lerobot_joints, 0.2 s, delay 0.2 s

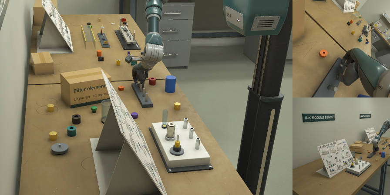R joints 67 54 -120 111 -140 89 -17, 369 -299 11, 1 0 -100, 10 -99 0, 9, tips 17 30 106, 18 64 107, 6 43 74, -10 40 66, -22 39 60. Torso joints 839. Base. Camera 891 1407 803, -28 -86 -43, -95 29 5
{"j1.pos": 67.0, "j2.pos": 53.8, "j3.pos": -119.6, "j4.pos": 111.4, "j5.pos": -140.4, "j6.pos": 88.7, "j7.pos": -17.2, "grip.pos": 9, "thumb_x.pos": 17.3, "thumb_y.pos": 29.9, "thumb_z.pos": 106.4, "index_x.pos": 17.6, "index_y.pos": 64.1, "index_z.pos": 107.4, "middle_x.pos": 6.1, "middle_y.pos": 43.5, "middle_z.pos": 74.1, "ring_x.pos": -9.9, "ring_y.pos": 40.2, "ring_z.pos": 66.0, "little_x.pos": -21.6, "little_y.pos": 39.2, "little_z.pos": 59.7, "t1.pos": 839.0, "forward.pos": 0.0, "left.pos": 0.0, "turn_left.pos": 0.0}

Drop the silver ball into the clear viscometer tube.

{"j1.pos": 66.9, "j2.pos": 53.7, "j3.pos": -119.6, "j4.pos": 111.2, "j5.pos": -140.4, "j6.pos": 88.5, "j7.pos": -17.3, "grip.pos": 2, "thumb_x.pos": 17.3, "thumb_y.pos": 34.9, "thumb_z.pos": 106.4, "index_x.pos": 17.6, "index_y.pos": 59.1, "index_z.pos": 107.4, "middle_x.pos": 6.0, "middle_y.pos": 43.7, "middle_z.pos": 73.5, "ring_x.pos": -9.9, "ring_y.pos": 40.2, "ring_z.pos": 66.1, "little_x.pos": -21.4, "little_y.pos": 39.2, "little_z.pos": 59.8, "t1.pos": 838.7, "forward.pos": 0.0, "left.pos": 0.0, "turn_left.pos": 0.0}
